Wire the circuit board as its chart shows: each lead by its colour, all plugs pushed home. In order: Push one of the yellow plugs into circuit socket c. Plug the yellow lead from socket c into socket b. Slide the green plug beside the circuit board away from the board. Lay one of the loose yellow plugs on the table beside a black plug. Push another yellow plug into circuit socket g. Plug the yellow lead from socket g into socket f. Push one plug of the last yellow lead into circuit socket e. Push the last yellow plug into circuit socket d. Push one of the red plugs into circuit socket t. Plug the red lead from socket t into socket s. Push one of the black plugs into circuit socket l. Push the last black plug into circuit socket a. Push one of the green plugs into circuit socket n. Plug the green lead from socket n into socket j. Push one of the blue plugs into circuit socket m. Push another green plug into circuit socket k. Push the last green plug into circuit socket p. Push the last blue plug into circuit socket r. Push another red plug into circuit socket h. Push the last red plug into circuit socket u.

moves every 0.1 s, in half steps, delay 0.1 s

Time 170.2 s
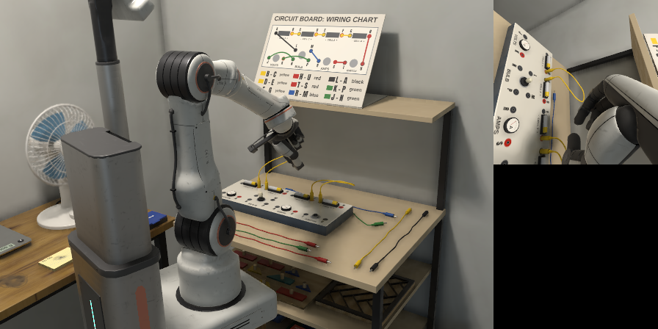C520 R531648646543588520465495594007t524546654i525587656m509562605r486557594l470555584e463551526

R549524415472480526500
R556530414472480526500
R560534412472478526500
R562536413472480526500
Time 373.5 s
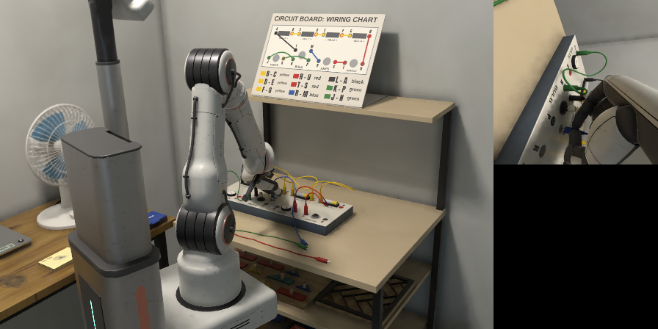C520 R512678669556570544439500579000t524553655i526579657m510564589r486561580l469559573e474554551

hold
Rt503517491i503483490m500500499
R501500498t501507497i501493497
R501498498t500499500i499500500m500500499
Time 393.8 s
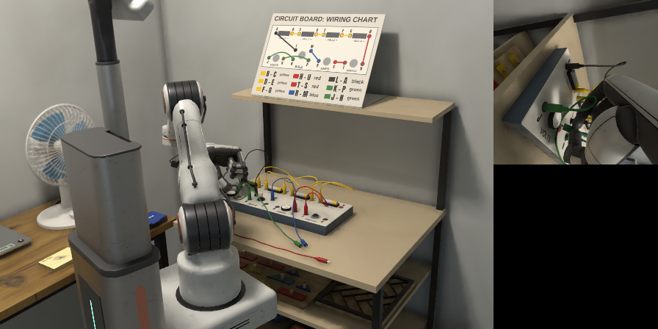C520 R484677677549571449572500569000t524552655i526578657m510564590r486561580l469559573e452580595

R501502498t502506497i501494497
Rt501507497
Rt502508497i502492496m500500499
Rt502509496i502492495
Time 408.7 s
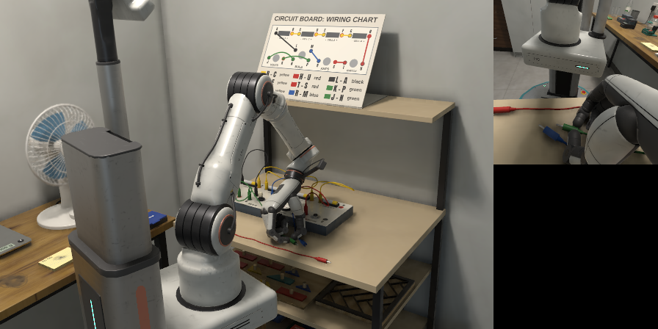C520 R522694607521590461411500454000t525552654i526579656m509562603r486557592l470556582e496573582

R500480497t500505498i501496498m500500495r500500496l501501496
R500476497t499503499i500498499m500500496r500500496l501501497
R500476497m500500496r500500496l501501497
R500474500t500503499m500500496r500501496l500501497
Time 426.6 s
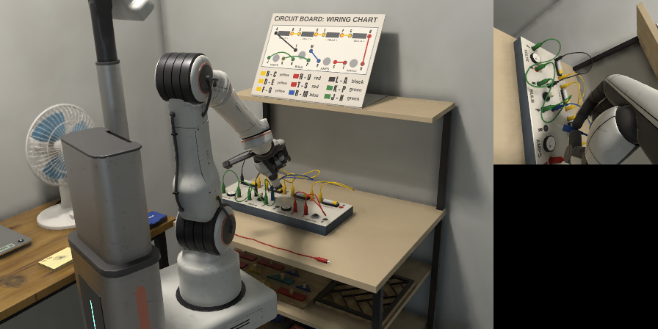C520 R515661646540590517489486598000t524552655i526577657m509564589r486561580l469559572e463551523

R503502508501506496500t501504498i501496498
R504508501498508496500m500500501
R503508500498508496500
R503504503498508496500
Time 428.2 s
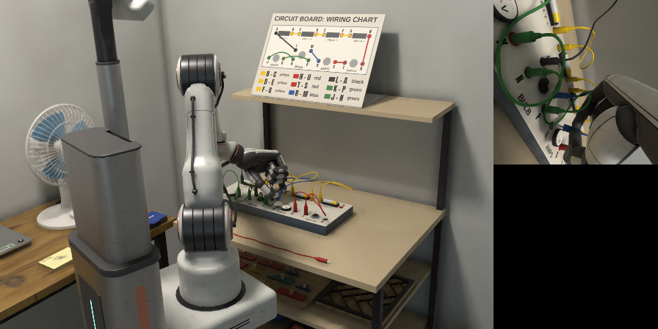C520 R518674652558571460557500582000t524552655i526577657m509564589r486561580l469559572e466559568

Rt501507497i501493497
Rt501504498i501495498
hold
Rt501505498m500500501
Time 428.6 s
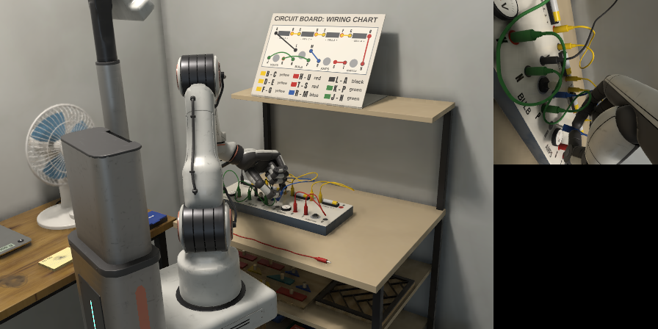C520 R519674652559570461556499583000t524552655i527577657m509564589r486561580l469559572e466559568

R497506497
R495514493
R500514494
R507508495
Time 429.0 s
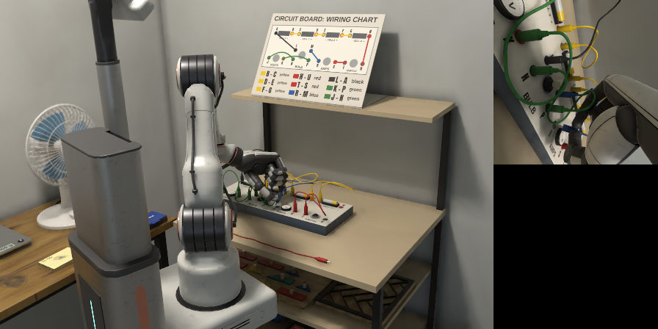C520 R518676651559570461556499583000t524552655i527577657m509564590r486561580l469559572e466559569

R513506498
R514506496
R504502498
R490496502
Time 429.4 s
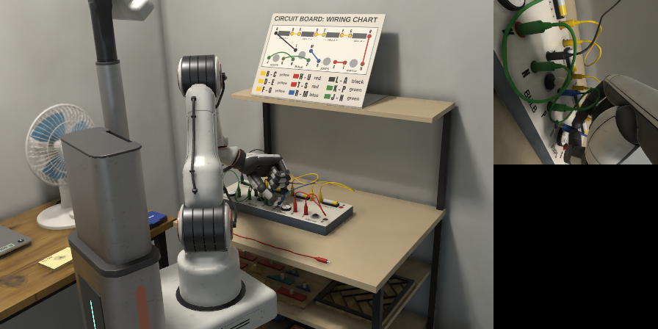C520 R520678651559571461556499583000t524552655i527577657m509564590r486561580l469559572e467560570

R483494504
R485496505t501506498
R488500505t501507497i501493496m500500499
R488502505t501508497i501492496
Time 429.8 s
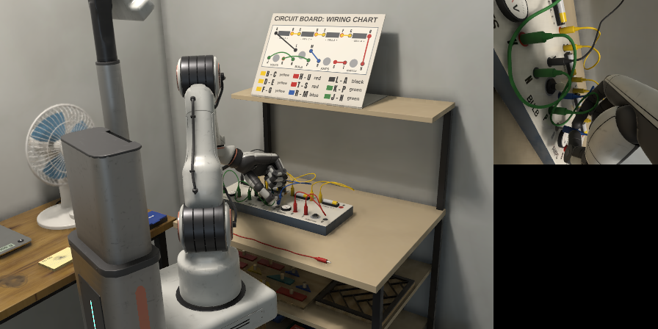C520 R517677652559571461556499583000t524552655i527578657m509564590r486561580l469559572e465560570

R492504503t501509496i501491495
R496504502t502510496
Rt502510495i502490494
hold
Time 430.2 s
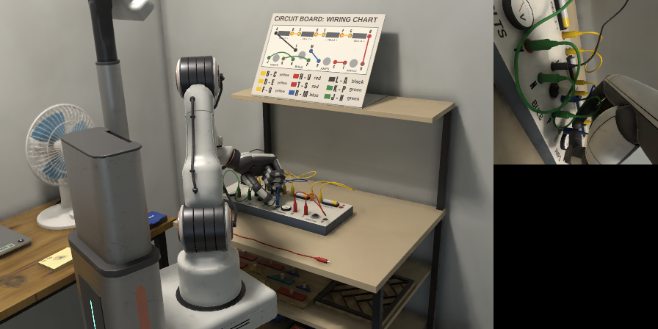C520 R516678653559570461556499583000t523552655i526578658m509564589r486561580l469559572e465561571

R500500497
hold
hold
hold
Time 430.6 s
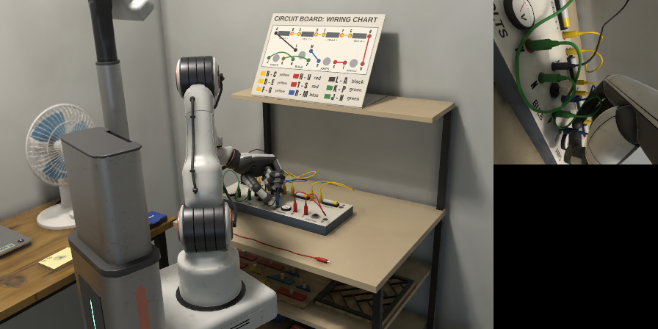C520 R516678653559571461556499583000t524552655i526578658m509564589r486561580l469559572e465561571

R498504499t503516492i503485491m500500501
R498506499t503521489i504480487
R498506499t504522489i505479487
hold
R500500497t503516491i503485490m500500503r500499502l501499502
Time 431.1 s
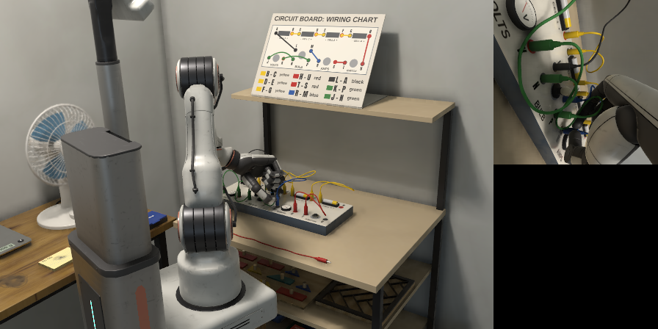C520 R516678653559570461556499583000t523552655i526578658m509564590r486561580l469559572e465561572

R500498497t502505496i501497495m500496506r500498505l501498505
R504492493510500495500t501498499i500505498m499498513r500495510l502496508
R506488490516500490500t501497500i500506499r500497511l501498509
R503488490518500489500t500496501i499506501l500499506
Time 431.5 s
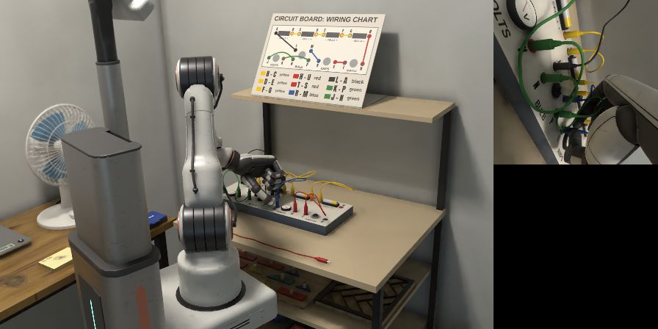C520 R516678653561571464556494583000t525552654i526581656m509561600r486557588l470556579e465560570

R501496493515500489500i499502501m500500503r500500503
Rt500499500m500500503r500500502l500500502
R501500498i500499500
Rt500501500m500501501
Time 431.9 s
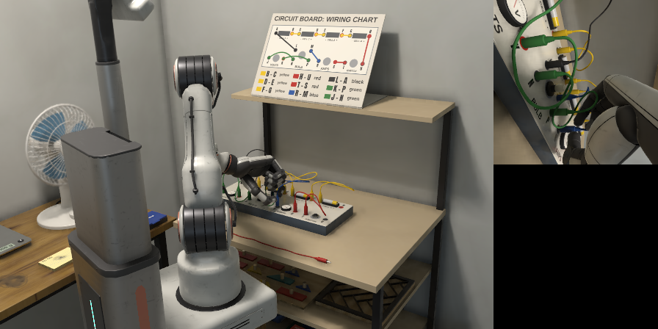C520 R516677652565570470555484582003t525549655i525585657m509561605r486557594l469556584e464560570

Rt500504500i501497500
Rt500505500i501494500
hold
Rt500499500i500494500
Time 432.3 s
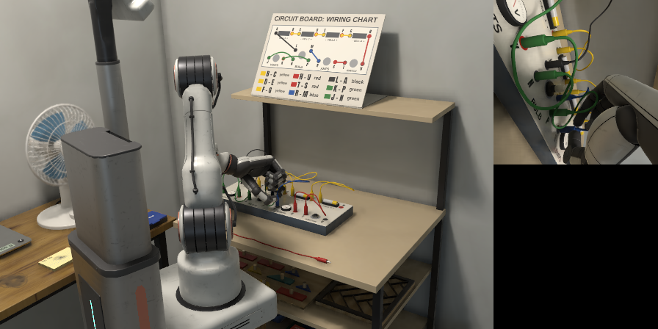C520 R517677652565570470555484582000t525552655i526581657m509562605r486557594l470556585e464560570

Rt500503498i500496497m500500499r500501499l501500499
Rt501511494i502489493m500500496r500501496l501500497
Rt502519490i503484489m500500495r500500496l501500496
Rt503520490i504484490m500500495r500500496l501501496
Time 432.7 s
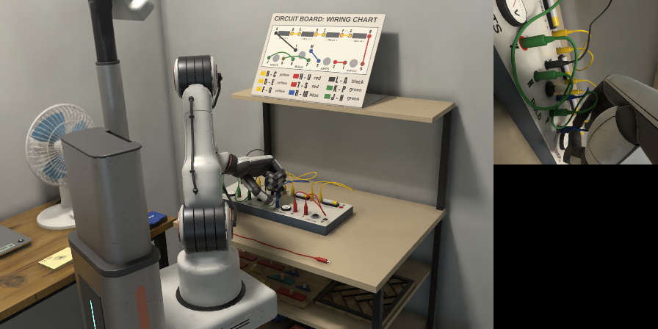C520 R517677652565570470555484582000t524553654i526578656m509562603r486557592l470556583e464560570

Rt503520489i503483490m500500495r500500496l501501496
R501504498m500500496r500500496
R501510498t503520489m500500496r500501496l500501497
R500516497i499481489m500500496r500501496l500501497
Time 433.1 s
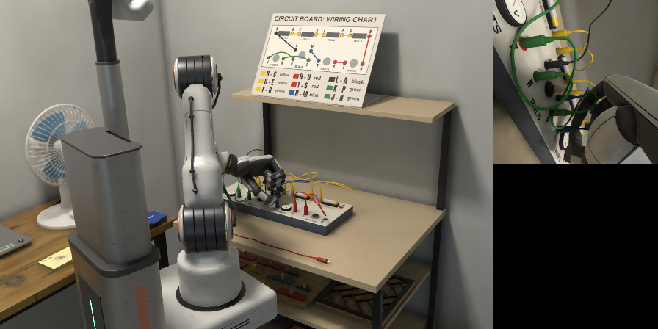C520 R517677652565570470555484582000t523553654i532578656m509562597r486557587l470557578e464560570

R501518496
R501516496t506520489m500500496r500501496l500501497
R504516495
R504518495t508520489m500501497r499501497l500501497
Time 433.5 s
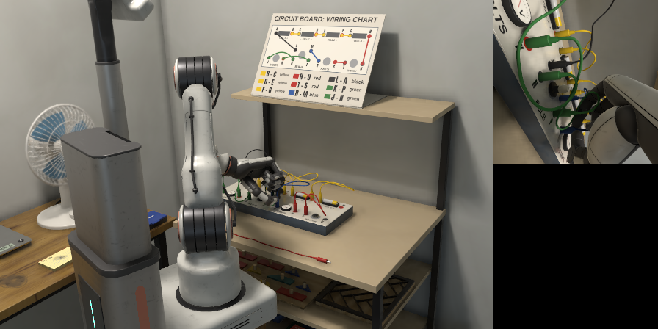C520 R516679652565570470555484582000t519554654i528578656m509562591r486558582l470558574e464560571

R504520495
R504520495498500499500m500502498r499502498l500501499
hold
hold
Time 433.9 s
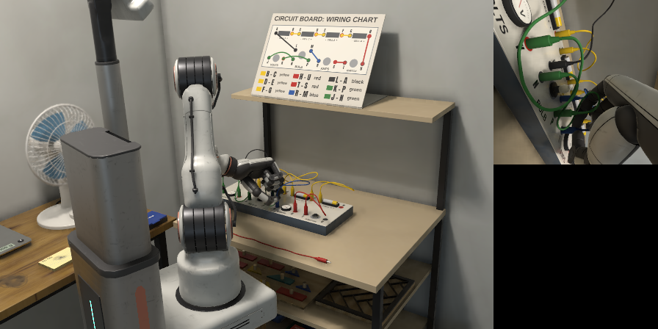C520 R516679652565570470555483582000t518554654i528578656m509564589r486560580l469559572e464561571

R504506495t509518491i502483491m500500501r500501501l501499501
R504496495t507508496i500493496m500498507r500499505l501498505
R502494494t506496500i499505500m500498514r500497512l501497509
R500492497t505492500i499510501r500499508l501497509
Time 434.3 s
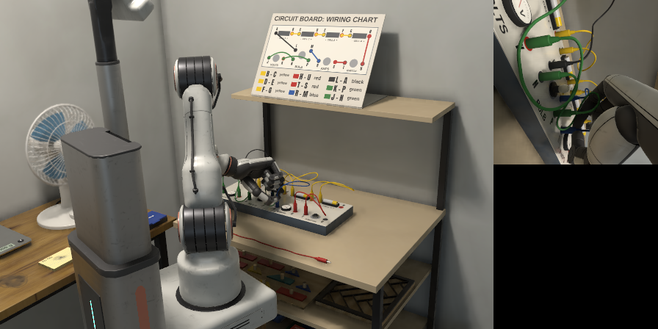C520 R517678652565570470555484582000t520553655i526578655m509562593r486559583l469558575e464560570

R494486500t504491501i498511502m500500507r500499504
R488474505t501494501i499506501m500500503r500500503l501499503
R481458507t500498500m500500503l500500502
R477452509t499500500i500499500r500500503
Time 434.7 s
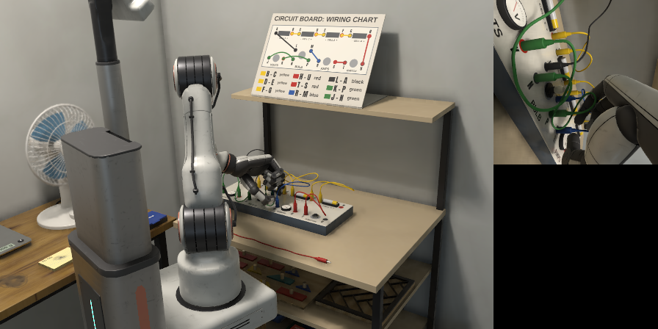C520 R515674653565570470555484582009t525545655i525589657m509562604r486558591l470555583e463559568

R485468505r500499502
Rt500501500
hold
hold
